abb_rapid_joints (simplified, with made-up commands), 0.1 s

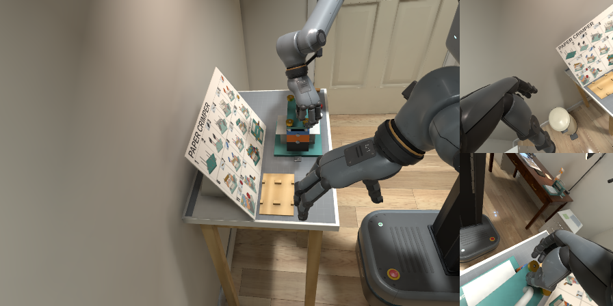R joints 73 53 -80 105 108 -57 -56, 494 -44 951, 5 -11 -99, -38 92 -12, 31, tips 17 23 124, 26 70 125, 6 70 124, -13 40 66. L joints -25 88 38 105 -92 67 -172, 479 426 1159, 0 0 -100, -100 -1 0, 96, tips 17 13 122, 29 -106 123, 6 -107 125, -18 -107 121. Torso joints 727. Base. Camera 564 774 1609, 17 -70 -69, -99 -10 -14
T_ROB_R: MoveAbsJ [72.8,53.1,-80.2,104.7,108.1,-57.4,-55.7], v10, fine, tool0;
T_ROB_R: g_MoveTo 30.7;
T_ROB_R: Set_thumb [17.3,22.9,123.5];
T_ROB_R: Set_index [25.6,69.9,124.9];
T_ROB_R: Set_middle [5.6,70.2,124.5];
T_ROB_R: Set_ring [-13.1,40.1,66.3];
T_ROB_L: MoveAbsJ [-25.4,87.6,38.1,104.7,-91.7,67.0,-172.2], v10, fine, tool0;
T_ROB_L: g_MoveTo 96.0;
T_ROB_L: Set_thumb [16.9,12.7,122.0];
T_ROB_L: Set_index [29.1,-106.0,123.5];
T_ROB_L: Set_middle [5.6,-106.9,124.6];
T_ROB_L: Set_ring [-18.0,-107.0,121.0];
Set_torso [727.0];
Set_base [0.0,0.0,0.0];

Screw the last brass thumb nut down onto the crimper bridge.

T_ROB_R: MoveAbsJ [73.4,45.5,-77.5,95.5,113.2,-74.1,-81.1], v400, fine, tool0;
T_ROB_R: Set_thumb [17.4,22.5,123.5];
T_ROB_R: Set_index [25.7,69.9,124.9];
T_ROB_R: Set_middle [5.6,69.6,124.4];
T_ROB_R: Set_ring [-13.3,39.9,65.6];
T_ROB_L: MoveAbsJ [-25.4,87.6,38.1,104.8,-91.7,67.0,-172.0], v20, fine, tool0;
Set_base [-0.1,0.0,0.0];
